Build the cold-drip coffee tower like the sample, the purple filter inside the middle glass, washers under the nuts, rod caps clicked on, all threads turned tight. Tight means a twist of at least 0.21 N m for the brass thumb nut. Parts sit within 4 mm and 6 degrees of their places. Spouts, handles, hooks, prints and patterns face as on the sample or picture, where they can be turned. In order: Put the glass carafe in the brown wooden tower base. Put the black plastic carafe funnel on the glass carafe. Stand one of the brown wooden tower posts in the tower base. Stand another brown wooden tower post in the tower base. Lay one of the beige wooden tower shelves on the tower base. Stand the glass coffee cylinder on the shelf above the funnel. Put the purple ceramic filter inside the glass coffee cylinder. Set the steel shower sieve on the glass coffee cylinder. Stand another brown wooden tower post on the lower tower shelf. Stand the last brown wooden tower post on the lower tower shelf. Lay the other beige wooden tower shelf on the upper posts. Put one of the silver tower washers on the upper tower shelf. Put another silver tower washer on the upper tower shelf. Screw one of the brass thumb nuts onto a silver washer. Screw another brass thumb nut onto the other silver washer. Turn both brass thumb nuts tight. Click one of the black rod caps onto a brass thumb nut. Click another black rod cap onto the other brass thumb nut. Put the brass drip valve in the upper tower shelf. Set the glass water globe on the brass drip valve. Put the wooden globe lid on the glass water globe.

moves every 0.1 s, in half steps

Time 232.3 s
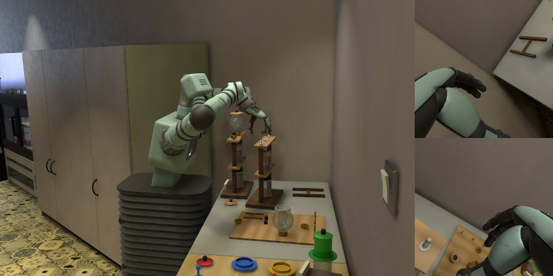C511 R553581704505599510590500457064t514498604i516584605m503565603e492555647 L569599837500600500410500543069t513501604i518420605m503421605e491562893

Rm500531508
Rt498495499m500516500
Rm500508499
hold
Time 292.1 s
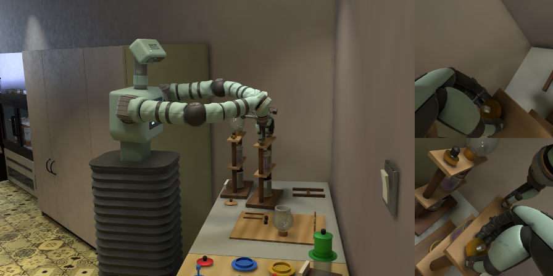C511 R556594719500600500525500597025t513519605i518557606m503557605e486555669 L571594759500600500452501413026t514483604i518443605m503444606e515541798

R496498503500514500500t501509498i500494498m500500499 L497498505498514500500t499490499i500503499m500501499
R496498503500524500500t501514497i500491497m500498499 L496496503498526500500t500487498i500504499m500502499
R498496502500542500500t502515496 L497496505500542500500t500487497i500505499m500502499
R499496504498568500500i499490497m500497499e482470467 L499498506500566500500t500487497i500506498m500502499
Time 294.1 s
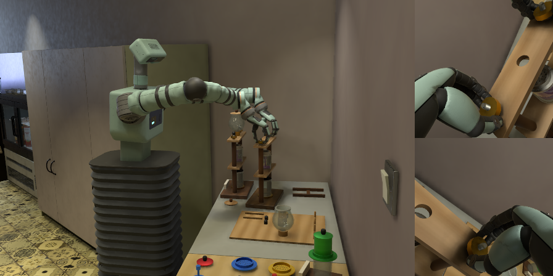C511 R556594719500600499591499458024t512521604i518558606m503557605e486532675 L571594759500600500423500564024t515480605i518441605m503444605e514553838

R496496503500464500500t500498500i500501500m500502500 L499496504500464500500t500501500i500499500m500498500
R496498503500444502500t500498500i500501500m500502500 L498496502500444500500t500501500i500499500
R498496502500426502500t500498500i500501500m500502500 L498498500502426500500
R498496498500416500500 L496496499502414500500
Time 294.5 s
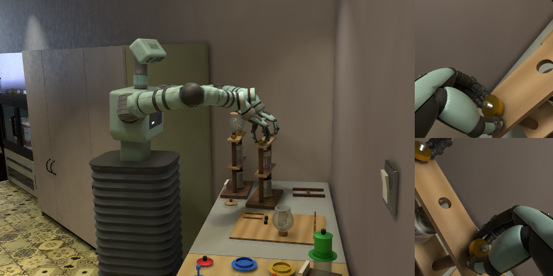C511 R556594720499600499600501503028t512519604i518560606m503560605e483536666 L571594760499600500403499523027t515481605i518440605m503442605e515550834

R497498496502412500500i500502500 L498496498502410500500t499501500m500498500
R497498496502410500500t501499500m500499500 L498496498502410500500
R500498498502410500500m500499500 L498496498500410500500t499501500
R500498500502410500500 L498496498502410500500
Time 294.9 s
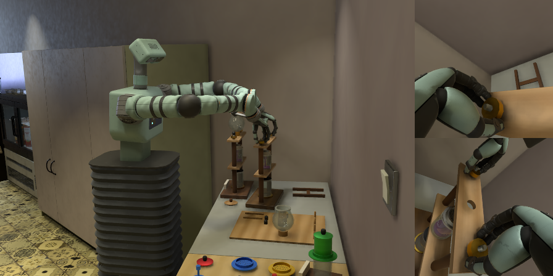C511 R556594719500600499581501558030t512518604i518561606m503560605e480546660 L571594760500600499407499464030t514483605i518440605m503440605e517544820

R498498502500410500500i500500499m500501500 L498498500502410500500
R496498503500414500500 L496496503502414500500t500499499
R496498503500428500500 L496496501502428500500t500498499
R496498503500448500500 L496496501500450500500t501497499
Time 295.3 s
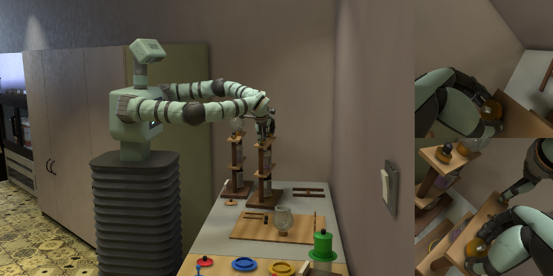C511 R556594719500600500528500596031t513518604i518561605m503561605e485554667 L572594759500600500449500414031t513483604i518440605m503440605e516541801

R497496505500474500500 L496496503500476500500t501496500
R497496505
Lt501497500
hold
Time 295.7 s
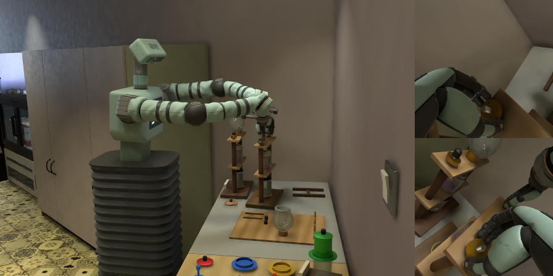C511 R556594719500600500521500598031t513517604i518561605m503561605e486555670 L571594759500600500454500411030t513483604i518440605m503440605e515541798

R498496502500502498500t500500501i500497500m500496500 Lt500499500i499504500m500504500
R498498502500504498500t500499500i500496500 L498498502500504500500t499500500i499505500m500505500
R498498502498506500500t500500499m500496500 L496498503500506500500i500505500
R498498502498508500500t500500499i500496500m500497500 L497498505500508500500t500495500i500501500m500499500
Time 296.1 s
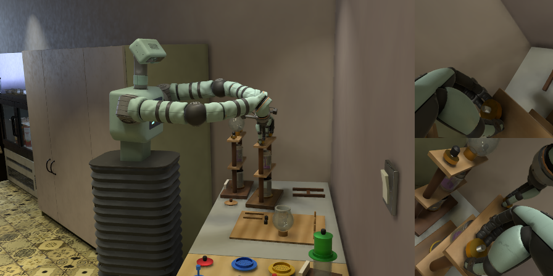C511 R556594719500600500524500597028t513517604i518557605m503557605e486555669 L571594759500600500451500413026t513483605i518444605m503445605e515541798

R496496503500514500500t500504500i499500500m500501500 L497498505500514500500t500490498i500502499m500499499
R496496501500526500500t500509499i500498499m501500500 L496496503498524500500
R496498501500542500500t501514498i500495499m501498500e487484472 L496496503498542500500t500490498i500503499
R498496502500566500500t501514497i500494498m500497499 L497498505500568500500t500490498i500505499m500501500
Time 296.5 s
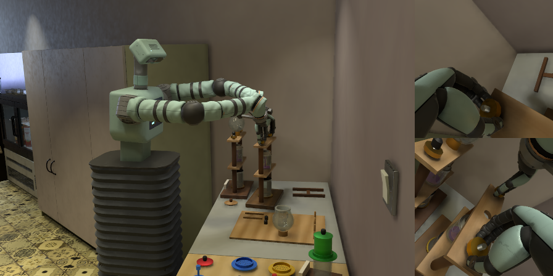C511 R556594719500600499549501587023t511521604i518557605m504556605e484553664 L571594759500600500431500428024t514480604i518444605m503444604e516541805

R497496505500586498500t502513497i499492498m500496498 L497498507500586500500t499490498i500506498
R497496507500592498500t503512497i499491498m500496498 L499496506498592498500t499489498i499507498m500502500
R497496507500592500500m500496499 L499498506498594500500
R499496504500594500500 L499498506498596500500t498487497i499509498m501503499
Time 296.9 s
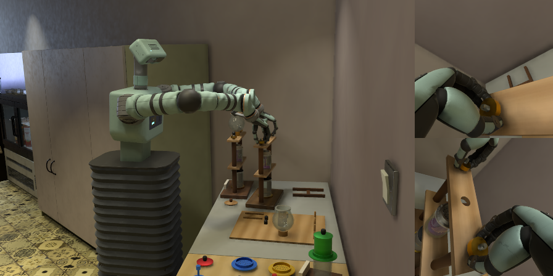C511 R556594719500600499593501537022t511522604i518556605m503556605e480541660 L571594759499600501401500489023t515479604i517444605m503445604e517546823

R499496504500596500500 L497496507498596500500
R497496505500596500500 L497496507498596498500
R497496505500588498500 L499496506498588498500
R499496504498574498500 L499496506498574498500
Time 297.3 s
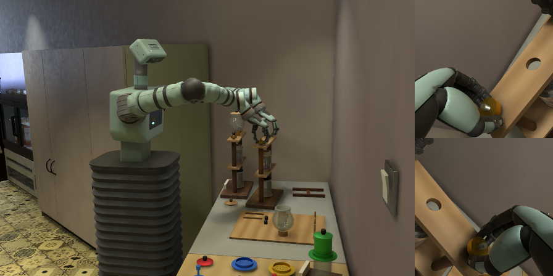C511 R556594719500600500596500470022t511522604i518556605m503556605e484532670 L571594759500600500415500553022t515479604i518443605m504444604e515553836

R497496505498552500500 L499496506498554498500e496512513
R497496505498526500500 L499496506498526500500
Rt505512498
L499496504t497490497i500511497m500504499
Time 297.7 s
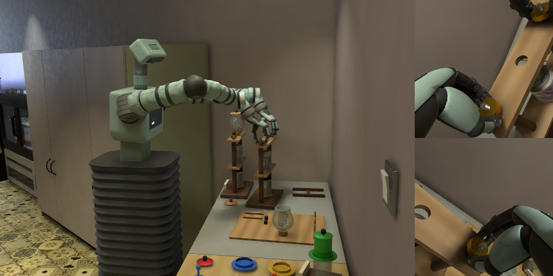C511 R556594719501600500589499454022t511522604i518557605m503556605e486530676 L571594759500600500426500567022t515478604i518442605m504444605e514554838

hold
L496496503
hold
hold
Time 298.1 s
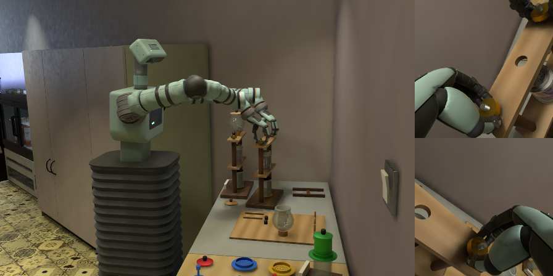C511 R556594719500600500589499454022t512522604i518557605m503556605e486530676 L571594759500600500426500567022t514478604i518443605m504444605e514554838

L499496504
Rt503508498i500493498m500497499 Lt499493498i499507498m500503499
R499496504500494500500t501502500i500498500m500499500 L499496506500494500500t500498500i500502500m500501500
R499496506500484500500t500499500i500501500m500501500 L499496506500484500500t500501500i500499500m500499500
R497496505500468502500t500499500m500502500 L499496506502468500500t500501500i500499500m500498500
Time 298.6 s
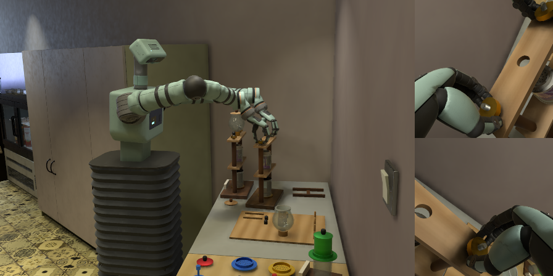C511 R556594719501600500591499459024t511521605i518558606m503556605e485530675 L571594759500600499422500563025t514480604i519442606m504443605e515553838

R497496505498448502500t500498500i500502500m500502500 L499496506502448500500t500502500i500498500m500498500
R499498504500430500500t500498500i500502500m500502500 L499498504500430500500
R496498503500416500500t500498500 L496496501500416500500m500499500
R497496496500410500500 L497496496502410500500m500499500
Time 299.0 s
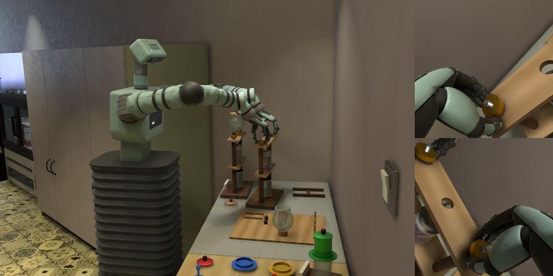C511 R556594720500600499600500508029t511519605i518560605m503559605e482536665 L571594760500600499402500518028t514481604i519440606m504441605e516549832

R497496494502410500500t501499500m501501500 L497496496502410500500t499501500i499500500m500499500
R497498496502410502500 L498496498502410500500m500499500
R500498500500410502500 L498496498502410500500
R500498502500410500500 L498496500500410500500t500499500
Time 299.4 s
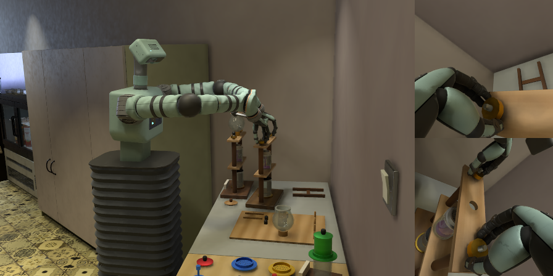C511 R556594719499600499572501569030t512518605i518561606m504560605e481546660 L571594759500600500412500452030t513483604i518440606m504440605e517543816

R498498502502414500500 L498498502500414500500
R496498503502426500500 L496496503502426500500
R496498503500444500500 L496496501502444500500t502497500
R498498502498468498500t500502500 L496496501500470500500
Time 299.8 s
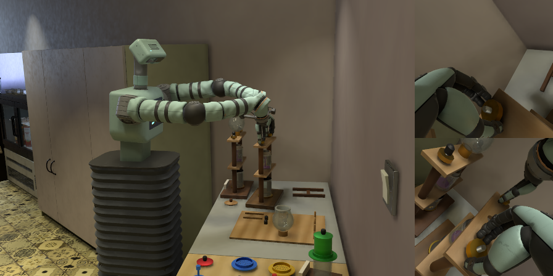C511 R556594719500600500526500597031t513517605i518561606m504560605e486554668 L571594759500600500450500413032t511484605i518440606m504440605e515541799

Rt500501500 Lt503496500
L497498505500498500500
Lt501497499
R496496503 Lt501496499
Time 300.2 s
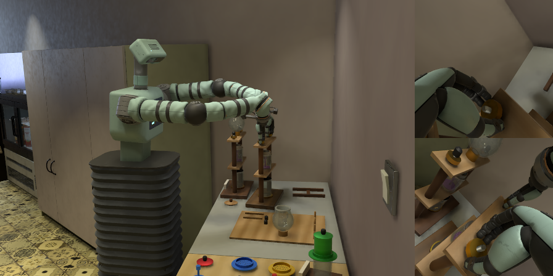C511 R556594719500600500521500598031t513517605i518561606m504560605e486554669 L571594759500600500454500411031t513483605i518440606m504440605e515541798

R496496503500502500500t500501500i500496500m500496500 Lt500498499i500505499m500503500
R498498502500504500500i500494500m500495500 L498498502500504500500t499499500i500506500m500505500
R498498502500506500500t500503500i500499500m500499500 L498496502500506500500t499500500
R496496503500508500500t501507499i500499499m500500499 L497496505498508500500t500497500i500501500m500499500
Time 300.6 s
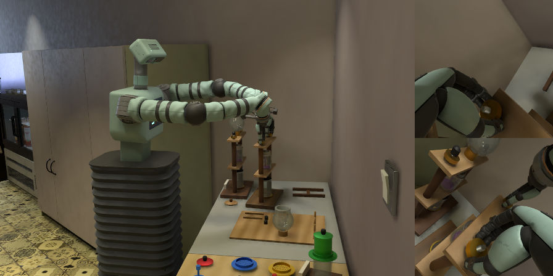C511 R556594719500600500524500597027t512517605i518557606m504557605e486554669 L572594759500600500452500412027t513483604i518444606m504444605e515541798

R496496501500512500500t501512498i500496499m500499499 L497498505498512500500t500491499i500502499m500499500
R496498503500522500500t501515496i499493498m500497499 L496498503500522500500t500493499
R497496505500538500500m500498499e488486478 L496496503500536500500t500492499i500502499
R497496505500562500500t502514496i499492498m500496499 L497498505500562500500t500492498i500504498m500501499
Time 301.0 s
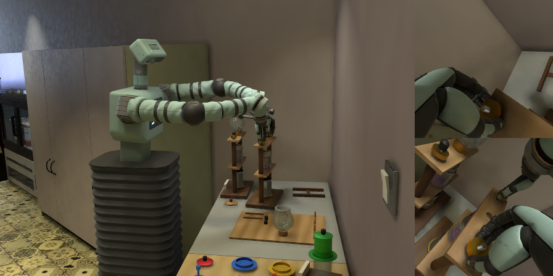C511 R556594719500600500541500591023t511521604i518556605m504556605e484552664 L571594759500600500438500422025t514481604i518444605m504443605e516541804

R499496504500582500500t503514497i500492498 L497498507498584500500t499492498i499505498
R499496506500590500500 L497496507498592500500t499491498i499506498m500501499
R497496505500594500500 L499496506498594500500t498490498i499507499m500501500
R497496505500594500500m500497499 L499498506498596498500t498489498i500508498m500501500
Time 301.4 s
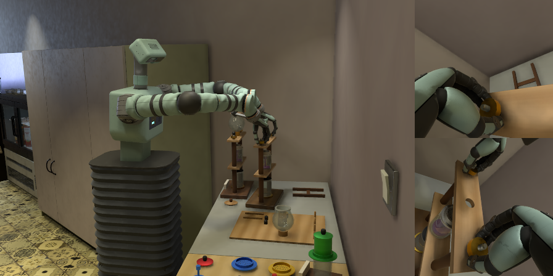C511 R556594719500600500588500547022t511521604i518556605m504556605e480541660 L571594759499600500403499476024t515480604i517444605m504444604e517546822

R497496505500594500500 L497496507498596498500t498488498i500509498m500503500
R499496504500594500500e522456555 L497496507498594500500t497488497
R499496504498590498500 L499496506498590500500i499511497m500503499
R499496504498578498500t505513497i499491498 L499496506498578498500
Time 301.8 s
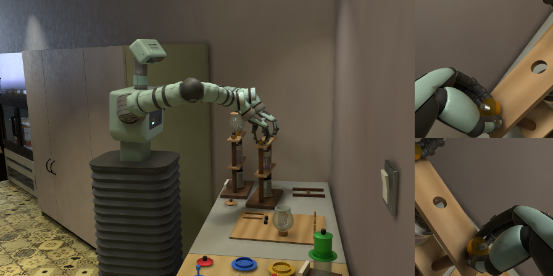C511 R556594719500600501598500480022t510522604i518556605m503556605e483531670 L571594759499600500410499544022t515479604i518443605m504444605e515552835

R499496504498560500500 L499496506498560498500
R496496503498532500500 L499496506500532498500
R496496503498510500500
hold
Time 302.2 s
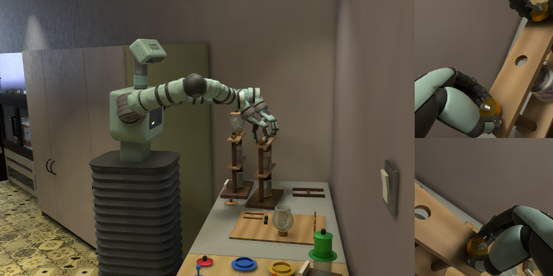C511 R556594719501600500589499454022t512522604i518557605m503556605e486528677 L571594759500600500426500567022t515479604i518443605m504444605e514555838

Rt504510497i499492497m500497499
hold
L496496503
hold
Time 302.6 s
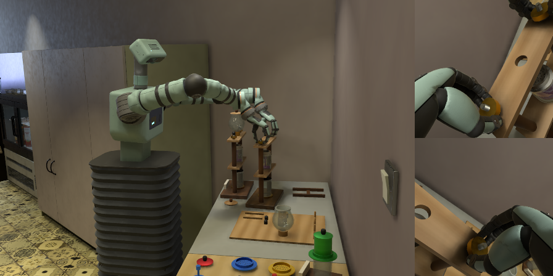C511 R556594719500600500589500454022t512522604i517557605m503556605e486528677 L571594759501600500426500567022t514479604i518443605m504444605e515555838

L499496504
hold
hold
R497496505500496500500t502506499i500495499m500498499 L499496506500494500500t498494499i500506499m500502500
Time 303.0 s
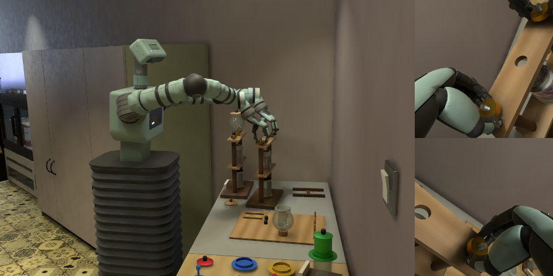C511 R556594719500600500589499455022t512522604i517557605m503556605e486528677 L571594758500600500426500567022t514479604i518444605m504444605e515555837

R497496505500486500500t500501500i500499500m500499500 L499496508500486500500t500499500i500501500m500501500
R497496505500468500500t500499500i500501500m500501500 L499496508500470500500t500501500i500499500m500499500
R496496503500450502500t500498500i500501500m500502500 L499496506500450500500t500502500i499499500m500498500
R498496502500432502500t500498500i500501500m500502500 L499496504500430502500t500502500i499499500m500498500
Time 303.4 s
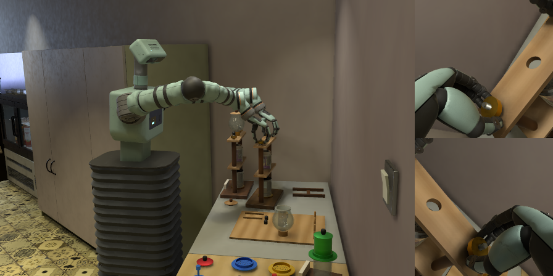C511 R556594719499600500598500482027t512520604i517559605m503559605e484531671 L571594759500600500410500543027t514481604i518440606m503442605e515553837

R498496502500418500500 L498498502500416502500
R498498500500412500500 L498498500502412500500
R497498496502410500500m500501500 L498496498502410500500
R497498496502410500500 L497496496502410500500t499500500i500499500m500499500
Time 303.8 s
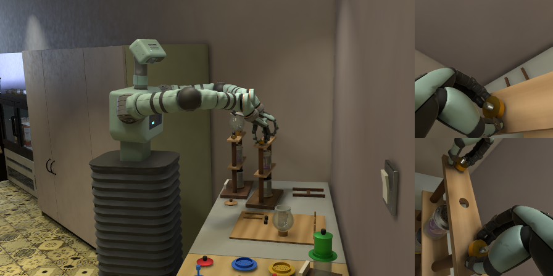C511 R556594720500600499588501547029t512518604i517559605m503559605e481539661 L571594760499600499403499477029t514482604i517440606m503441605e517547826

R500498498502410500500 L498496498502410500500t499500500
R500498500500410500500 L498496500502408500500
R498498502500412500500 L498496500502412500500
R496498503500424500500 L498496502502426500500
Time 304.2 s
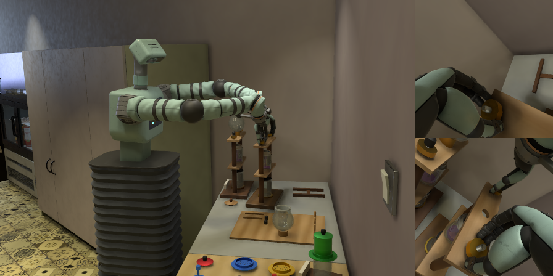C511 R556594719500600500541500591030t513517604i517559605m503560605e483551663 L572594759500600500437500422031t512484605i518439606m503440605e517543807

R496498503500440500500 L496496503500442500500t501498500
R497496505500466500500 L496496503500468500500t502496500
R497496505
L496496503500498500500t501497499
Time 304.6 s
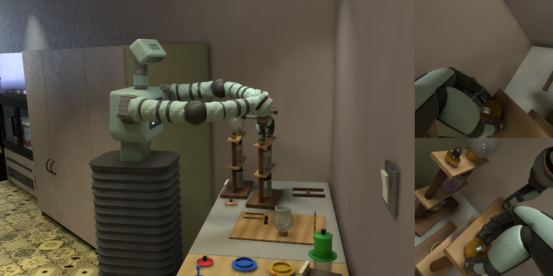C511 R556594719500600500521500598030t512518604i517559605m503560605e486554669 L572594759500600500454500411031t513483605i518439606m503440605e515542798

Lt501497499
Lt501496499
Rt501501500i501498500m501498500 Lt500499500i500505500m500503500
R498496502500504500500i501496500m501495500 L497498505500504498500t500498500i500503499m500501500
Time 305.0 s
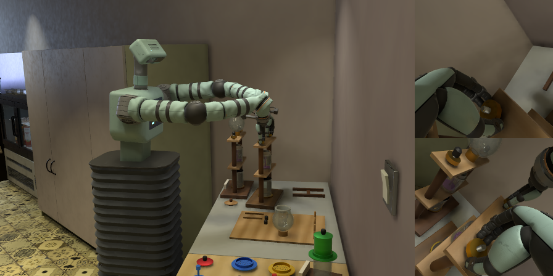C511 R556594719500600500522500598029t512517604i518558605m503559605e486554669 L572594759500600500454500411028t513483604i518442606m503442605e515542798

R498496502500506498500t501500500i500496500 L497498505500506498500t500494499i500505498m500501499
R496498501498508498500t500504500i500499500m500501500 L496496503500508500500t500488498i500506498m500502499
R496498501498510500500t501509498i500498499m500501499 L496496503500510500500t500486497i500507498m500503499
R496496503500520500500t501514497i500494498m500499499 L496498503500520500500
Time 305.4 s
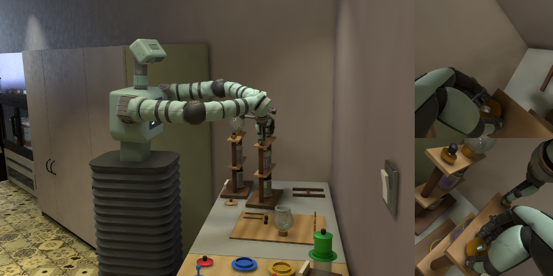C511 R556594719500600499529501596024t513520604i518556605m504557605e485553668 L571594759500600500447500415024t514480604i518444604m503444604e516542800

R498496502500536500500e488486478 L497498505500536500500t500487497i500508498m500503499
R499496504500560500500t502513497i499492498m500497499 L497498507500560500500
R497496505500582500500i499491498 L497498507498582500500
R497496505500590498500m500497500 L497498507498592500500
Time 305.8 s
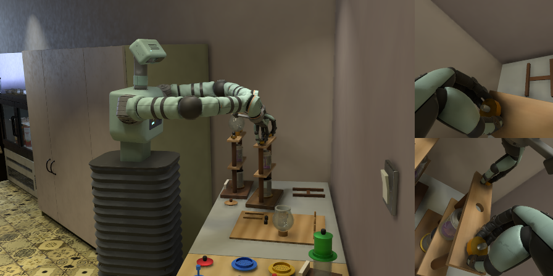C511 R556594719500600499572501570022t512522604i518556605m503556604e481547661 L571594759500600500413500450022t515480604i518444605m503445604e517544813

R499496504500594500500 L497498507500596500500i499508498
R499496504500594500500 L497498507500596500500t498488497m500501500
R497496505500594500500 L497498507498594500500
R497496505500594500500 L497498507498594500500
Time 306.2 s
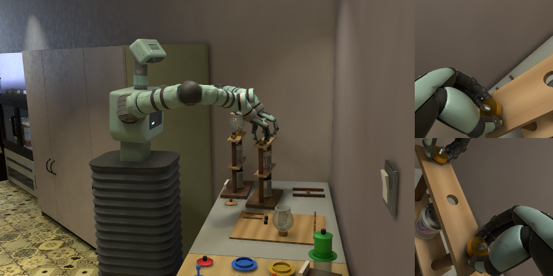C511 R556594719499600500600501507022t511522604i518556605m503556605e481534664 L571594759500600500402499519022t515479604i518444605m503444604e516550830

R499496504500592498500e524462567 L499496506498594498500
R498496502498578498500 L499496506498580498500e492522532
R496496503498562500500 L499496506498560498500
R496496503498536500500 L499496504500534500500t496490498i499511497m500503499
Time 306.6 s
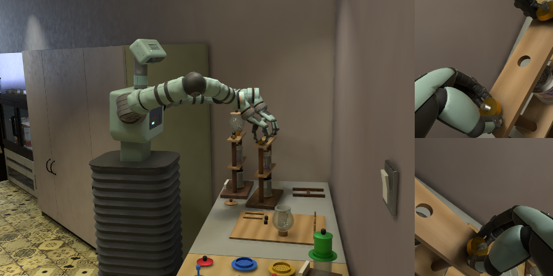C511 R556594719501600500590500456022t511522604i518556605m503556605e485527676 L571594759500600500424500565022t515478604i518443605m503444604e515555837

Rt504512497m500497498 L499496504500512500500
hold
hold
L496496503
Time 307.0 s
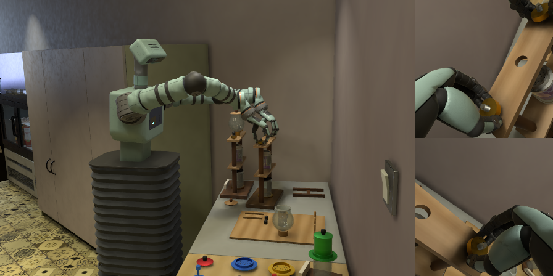C511 R556594719501600500589499454022t512522604i518557605m503556604e485526678 L571594759500600500426500567022t514479604i518443605m503444604e515555838

R499496504
hold
hold
L496496503
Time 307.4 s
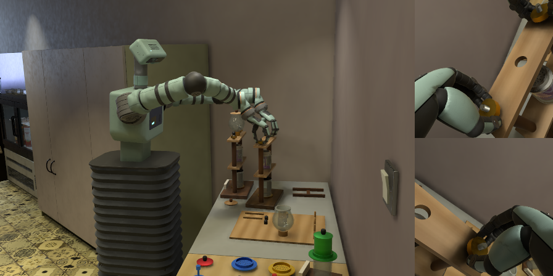C511 R556594719500600500589499454022t512522604i518557605m503556604e486526678 L571594758500600500426500567022t513479604i518444605m503444604e515555837

hold
hold
hold
Rt504511497 Lt499491497i500509497
R496496503500494500500t502505499i500496499m500499500 L499496506500494500500t500495499i500505499m500502500
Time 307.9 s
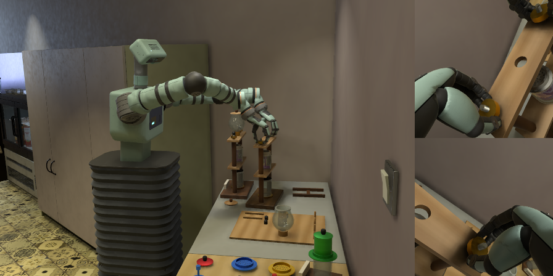C511 R556594719500600500589499454022t512522604i518557605m503556604e486526678 L571594758500600500426500567022t513479604i518444605m503444604e515555837

R496494503500486500500t500499500i500501500m500501500 L501496508500486500500t500501500i500499500m500499500
R496496503500470500500 L499496508500470500500
R499496504500450500500t500498500i500501500m500502500 L499496506500452500500t499501500i499499500m500498500
R498496502500430500500i500501500m500502500 L499498504502430500500t499502500i499499500m500498500
